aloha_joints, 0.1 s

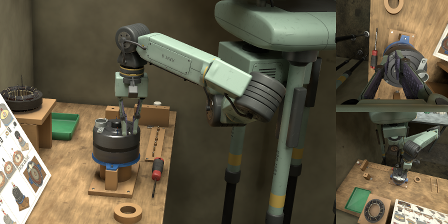R joints -80 112 60 126 54 99 -132, 538 42 181, 0 0 -100, 97 -24 0, 14. Torso joints 599. Base. Camera 954 1372 768, -34 -87 -36, -94 34 6
[-1.393, 1.959, 1.039, 2.201, 0.941, 1.725, -2.300, 0.12, 0.599, 0.000, 0.000, 0.000]

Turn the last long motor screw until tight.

[-1.388, 1.951, 1.038, 2.202, 0.945, 1.733, -2.305, 0.12, 0.598, 0.000, 0.000, 0.000]
